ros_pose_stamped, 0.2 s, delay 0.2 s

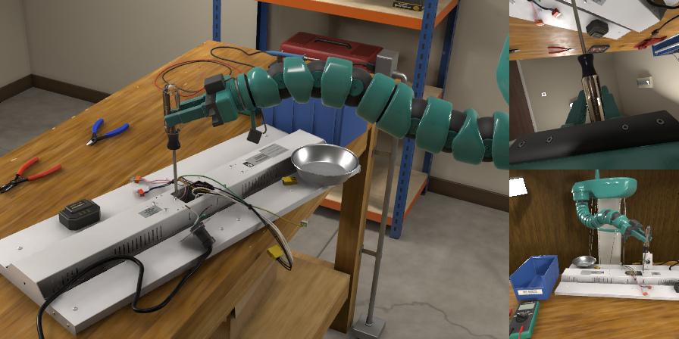R 570 597 231, 27 90 -35, -96 29 0, 25. Camera -632 850 808, 82 -29 -49, -31 -95 3
pose: {position: {x: 0.5696, y: 0.5970, z: 0.2305}, orientation: {x: -0.488, y: 0.661, z: 0.339, w: 0.458}}
gripper: {position: 0.0254}

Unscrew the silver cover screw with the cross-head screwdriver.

pose: {position: {x: 0.5697, y: 0.5974, z: 0.2309}, orientation: {x: -0.319, y: 0.754, z: 0.223, w: 0.529}}
gripper: {position: 0.0004}
